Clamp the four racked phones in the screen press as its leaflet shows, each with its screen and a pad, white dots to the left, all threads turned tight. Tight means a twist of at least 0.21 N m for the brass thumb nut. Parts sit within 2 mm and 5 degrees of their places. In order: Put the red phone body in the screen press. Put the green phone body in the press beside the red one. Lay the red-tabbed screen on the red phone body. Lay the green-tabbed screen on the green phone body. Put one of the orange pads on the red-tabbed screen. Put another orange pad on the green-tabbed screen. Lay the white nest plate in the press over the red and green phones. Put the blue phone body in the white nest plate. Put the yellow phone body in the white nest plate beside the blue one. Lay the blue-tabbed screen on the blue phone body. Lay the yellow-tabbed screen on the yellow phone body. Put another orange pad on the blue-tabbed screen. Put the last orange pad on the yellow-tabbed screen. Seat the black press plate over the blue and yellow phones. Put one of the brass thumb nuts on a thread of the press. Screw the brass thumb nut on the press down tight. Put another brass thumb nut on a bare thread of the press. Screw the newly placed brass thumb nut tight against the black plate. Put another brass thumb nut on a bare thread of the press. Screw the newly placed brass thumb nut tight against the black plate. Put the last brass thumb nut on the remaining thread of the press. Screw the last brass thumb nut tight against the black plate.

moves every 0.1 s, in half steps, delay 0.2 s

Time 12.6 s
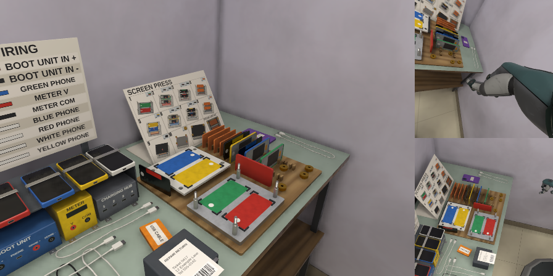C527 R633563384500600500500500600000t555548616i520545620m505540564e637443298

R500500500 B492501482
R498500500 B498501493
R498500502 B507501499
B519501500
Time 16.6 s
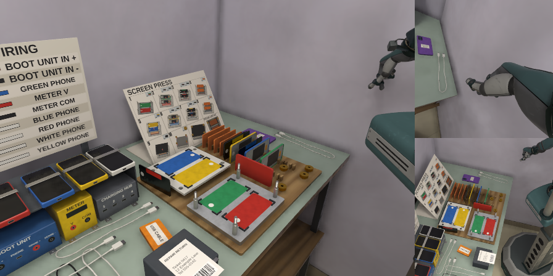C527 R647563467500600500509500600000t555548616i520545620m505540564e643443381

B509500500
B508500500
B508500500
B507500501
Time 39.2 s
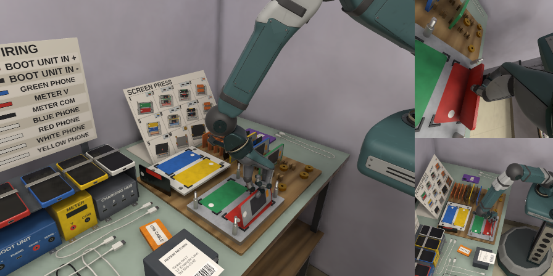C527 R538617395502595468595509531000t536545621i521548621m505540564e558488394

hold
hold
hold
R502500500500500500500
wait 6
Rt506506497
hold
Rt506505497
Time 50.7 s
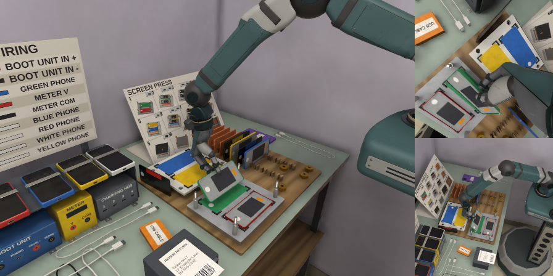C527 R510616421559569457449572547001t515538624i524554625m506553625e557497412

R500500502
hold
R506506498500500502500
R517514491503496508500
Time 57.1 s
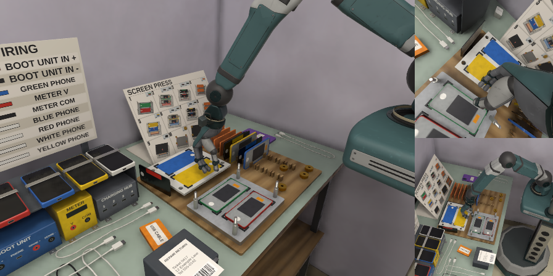C527 R507616428530587461436548560028t515525625i524568625m506569625e560484416

Rt511518496i498487497m500486493
Rt508510497i499487496m500486492
Rt507505498i499488496m500487492
Rt506502499m500488491
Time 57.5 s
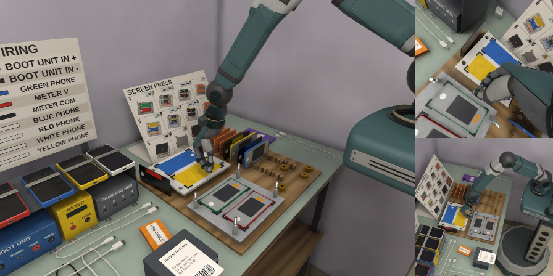C527 R507616428530587461436548560000t529544622i521556623m505554619e560484416

Rt505502498m501489490
Rt504502499m500490490
Rt504501499m500491489
Rt504500500m500491489
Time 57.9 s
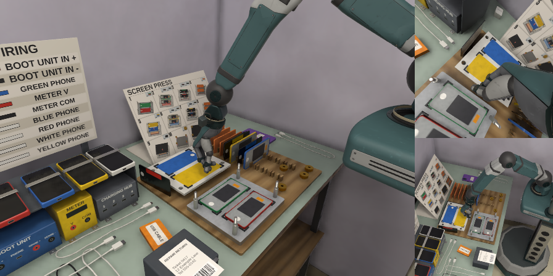C527 R507616428530587461436548560000t537547620i521546620m505538608e560484416

Rt504500499m500493488
Rt504500499m500496491
R494500500t504500499m500498493
R464498504498502496500t504500499m500500494
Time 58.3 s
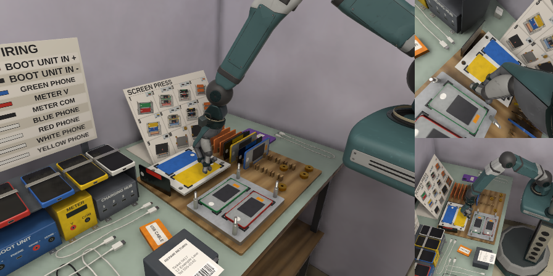C527 R507616428530587461436548560000t542547620i521546620m505527593e560484416

R428496507497502492500t504500499m500500495
R399496511495504490500t504500499m500501496
R383494512495504488500t504500499m500501496
R381494512495506488500t504500499m500501496
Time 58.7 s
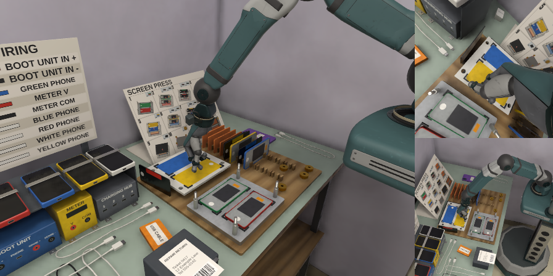C527 R497616428533585460439552560000t547547618i521546620m505527585e557488416

R383494512495506490500t504500499m500502496
R399494511497504492500t503500499m500502496
R420494507498504494500t503501499m500502496
R454496503t503501499m500502496
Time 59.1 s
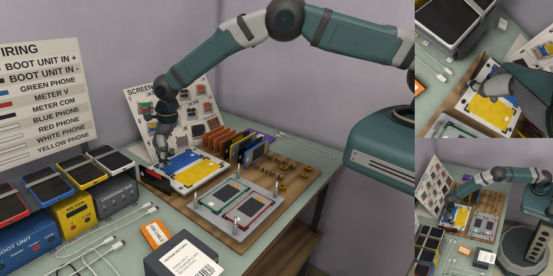C527 R473614431538581455446559560000t552547617i521546620m505529580e547509416

Rm500502496
Rt501500499m500502496
Rm500502496
Rm500502496
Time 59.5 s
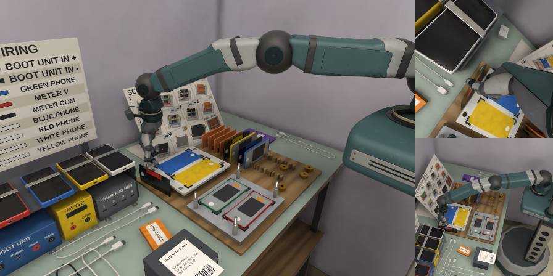C527 R465614431540580454448561560000t555548616i521546620m505531574e543528416

Rm500503496
R500498502m500503497
R498498502m500503497
R498498502m500503497
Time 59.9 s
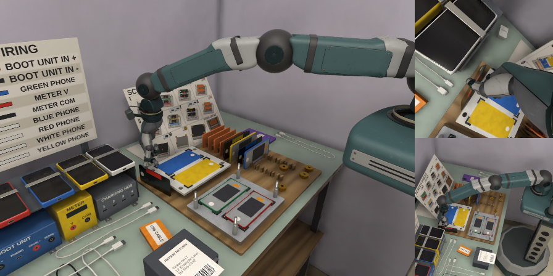C527 R465614431539580454448560561000t555548615i521546620m505535569e543527416

Rm500503497
Rm500503497
hold
R500510500t500499500
R500532502
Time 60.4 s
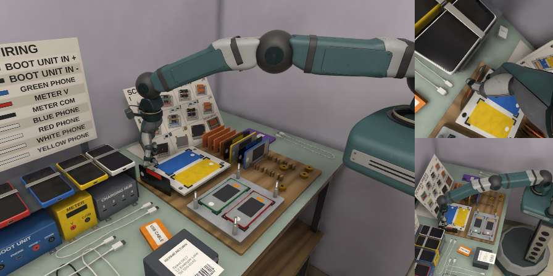C527 R465614432539580454448560561000t555547615i521546620m505540564e543527416

R500546504
R498536504
R498524502t500501500
R500518500
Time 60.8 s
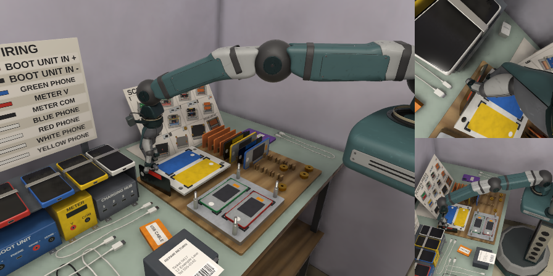C527 R465620432539580454448560561000t555546615i521546620m505540564e543533417

R500514500
R500506500t500499500
hold
hold
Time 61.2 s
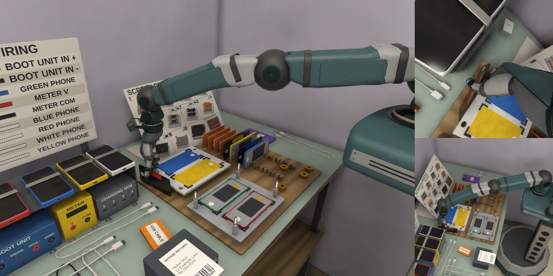C527 R464623432539580454448560561000t555547615i521546620m505540564e543538417

Rt500501500
R500500500t491500503
hold
Rt491499503
Rt491500502
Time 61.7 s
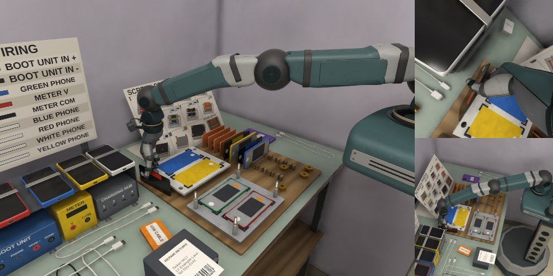C527 R464623432539580454448560561000t553547616i521546620m505540564e543538417

Rt491500502
Rt491501501
Rt491501501
Rt491501501
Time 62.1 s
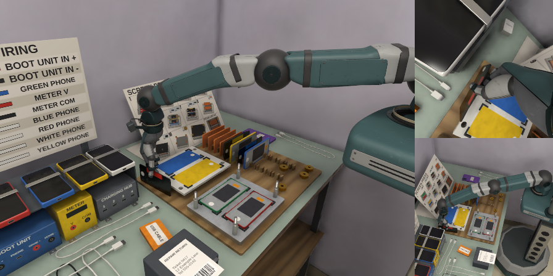C527 R464623432539580454448560561000t540546620i521546620m505540564e543538417

Rt491502501i499499499
Rt491503500i499498498
hold
Rt492503499i500497498
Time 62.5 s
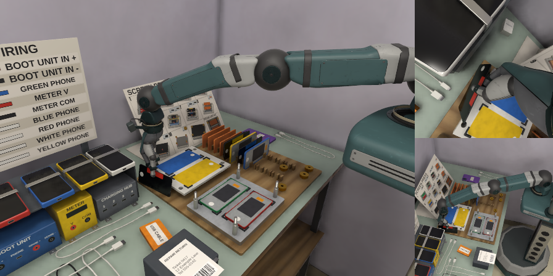C527 R464623432539580454448560561000t534546621i520546620m505540564e543538417

Rt492502500i500496498
R500490500
R500470500
R504446498500498500500
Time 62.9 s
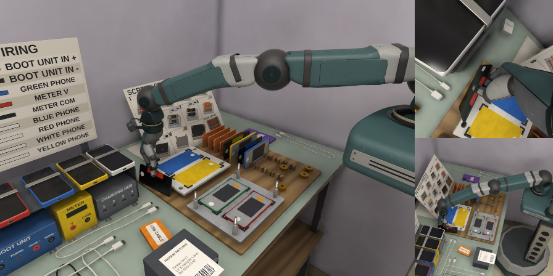C527 R464623432539580454448560561000t533547621i520546620m505540564e543538417

R514424493500492500500
R529418486500482500500
R554430472500468498500
R577454461500454498500
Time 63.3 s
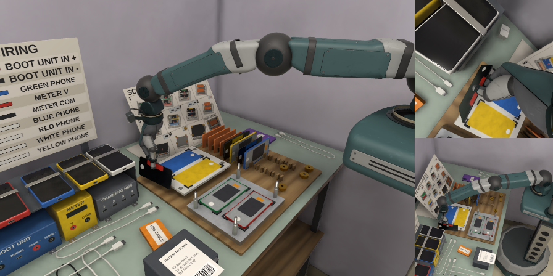C527 R465614432540580455446560559000t533547621i519546619m505540564e543526416

R591474454500446498500
R597486451500442498500
R599490449500440496500
R599490449500438496500
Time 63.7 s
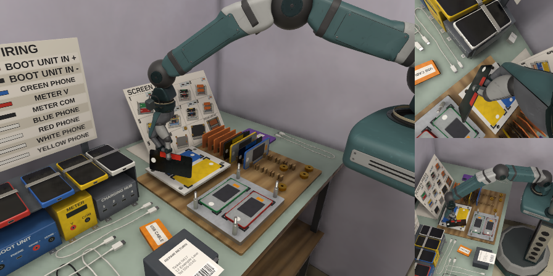C527 R480603425551580469432560541000t533547621i519546619m505540564e549500413

R599490449498438496500
R599490449498438498500
R599490449498436498500
R599492449498436498500
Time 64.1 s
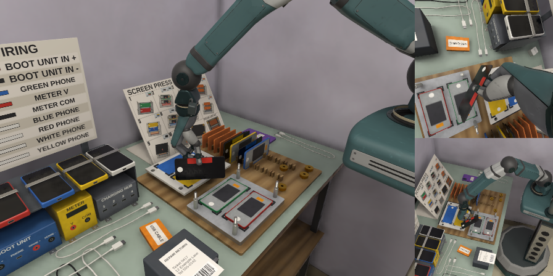C527 R501601415561579494421561508000t533547621i519546619m505540564e558483406

R599496451498436496500
R591510456498442496500
R574532463500452498500
R548550475500466498500
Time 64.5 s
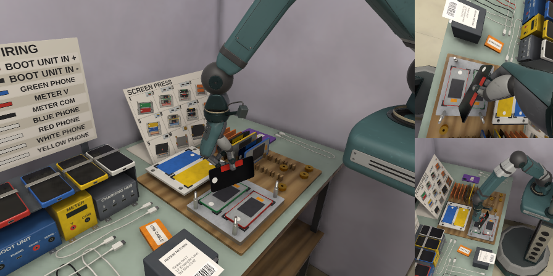C527 R522599406558579521426561472000t533547621i519546619m505540564e567472400

R525560488500482498500
R510550495500492498500
R504526500
hold
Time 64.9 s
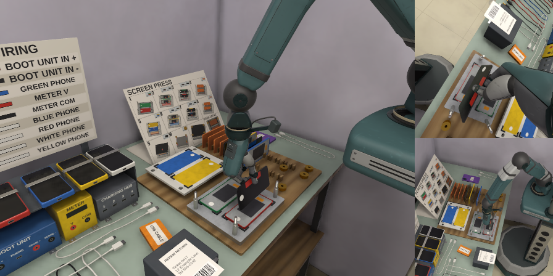C527 R533608401551579535436562454000t533547621i519546619m505540564e566472396

R500500500
hold
R500506500
R504518498500502498500
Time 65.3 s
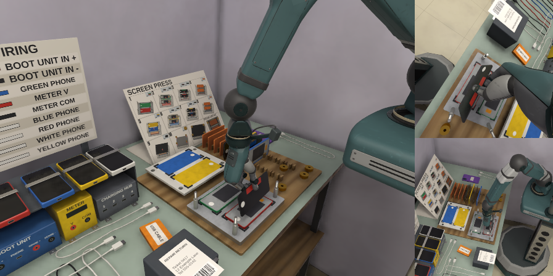C527 R533612401551578535437562453000t533547621i519546619m505540564e563475396

R506526494500502496500
R506526494500500496500
R504520496
R504516498
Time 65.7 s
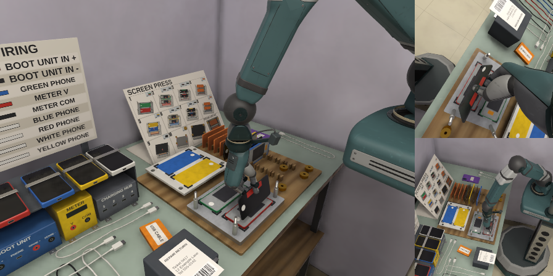C527 R534615400553578535438563454000t533547621i519546619m505540564e561477396

R504510498
R508504495
R508502495
hold
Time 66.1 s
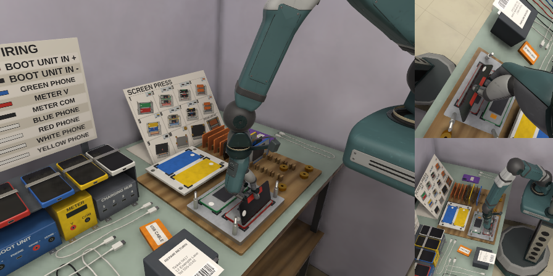C527 R534618399553577535438563453000t533547621i519546620m505540564e559479396

hold
R500500500
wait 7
R502502498
hold
R502500498500500498500
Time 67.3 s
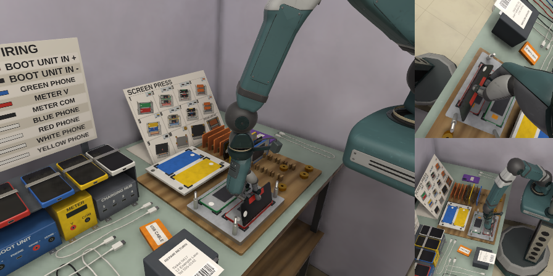C527 R535618399553577535438563453000t533547621i519546620m505540564e559479395

hold
hold
Rt503490503i500499500
Rt511483501i500499500
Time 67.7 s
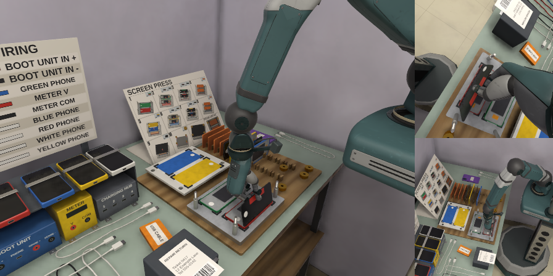C527 R536619398554577535439564453000t533547621i519546619m505540564e559479395

Rt512481501i500500499
Rt512482499i500501500
Rt508482498
Rt506483498
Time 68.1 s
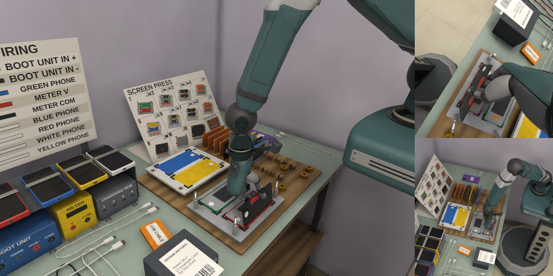C527 R536619398554577535439564453000t542533623i519545619m505540564e559479395

Rt505488498
Rt504495498
Rt504499498
Rt504500498
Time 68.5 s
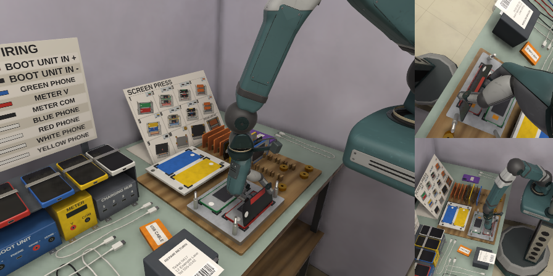C527 R536619398554577535439564453015t551513620i519546619m505540564e559479395

hold
hold
R491504511500504502500
R483510519500508506500
